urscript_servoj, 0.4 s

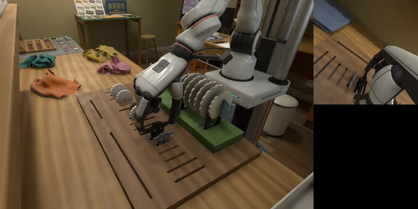R joints -21 19 105 -40 28 40, 674 211 71, 1 0 -100, 100 1 1, 52, tips 22 16 177, 22 116 178, 9 62 100, -14 57 89, -30 56 81. Torso joints 417. Camera 912 583 405, -45 -72 -52, -86 52 3
servoj([-0.3745, 0.3280, 1.8358, -0.6905, 0.4828, 0.6994])
rq_move(158)
set_thumb([0.022, 0.016, 0.177])
set_index([0.022, 0.116, 0.178])
set_middle([0.009, 0.062, 0.100])
set_ring([-0.014, 0.057, 0.089])
set_little([-0.030, 0.056, 0.081])
set_torso([0.417])

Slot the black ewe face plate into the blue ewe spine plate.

servoj([-0.3702, 0.2541, 1.8100, -0.6134, 0.5807, 0.5561])
rq_move(185)
set_thumb([0.023, 0.036, 0.175])
set_index([0.023, 0.096, 0.176])
set_middle([0.009, 0.062, 0.095])
set_ring([-0.014, 0.058, 0.084])
set_little([-0.029, 0.058, 0.076])
